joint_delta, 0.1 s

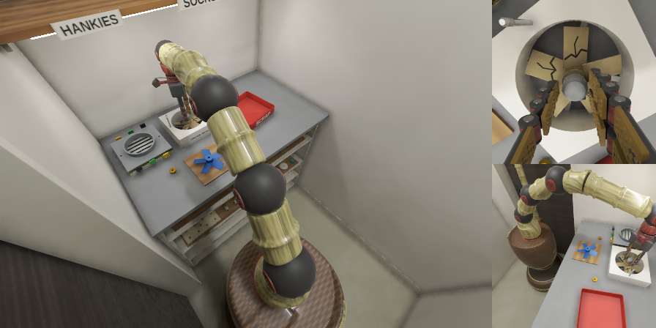R joints 10 42 12 50 0 76 111, 791 -134 888, 0 0 -100, 86 -52 0, 37. Torso joints 29. Base. Camera 36 142 1512, 45 -39 -80, -65 -76 0

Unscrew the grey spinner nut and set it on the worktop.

R500501499499500502565500 B500500500
